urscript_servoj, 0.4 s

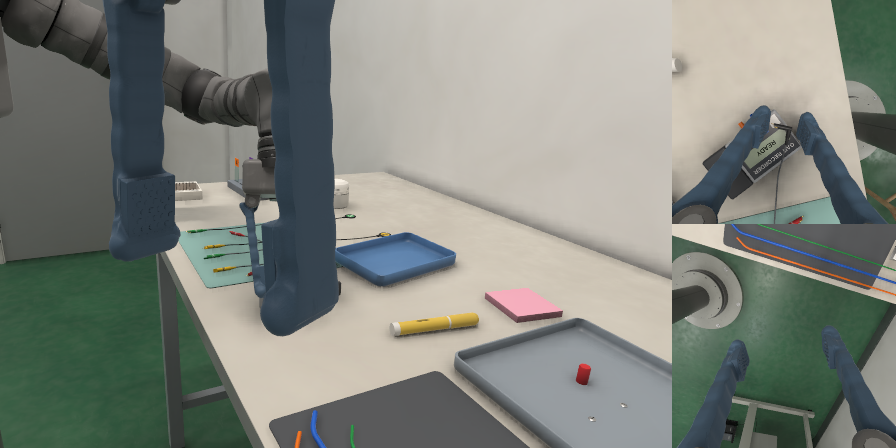R joints 105 81 -94 119 -125 123 -46, 399 -420 242, 0 0 -100, 67 -74 0, 85. L joints 61 24 -76 102 -135 90 -47, 462 -43 45, -2 -38 -93, -100 6 0, 32. Camera 411 -622 320, 19 93 -31, 98 -19 5
servoj([1.8386, 1.4204, -1.6388, 2.0812, -2.1832, 2.1429, -0.8113]) # right
rq_move(80) # right
servoj([1.0573, 0.4174, -1.3260, 1.7838, -2.3536, 1.5714, -0.8217]) # left
rq_move(190) # left

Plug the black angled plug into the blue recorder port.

servoj([1.0883, 0.3648, -1.3539, 1.8078, -2.5105, 1.7262, -0.5399]) # left
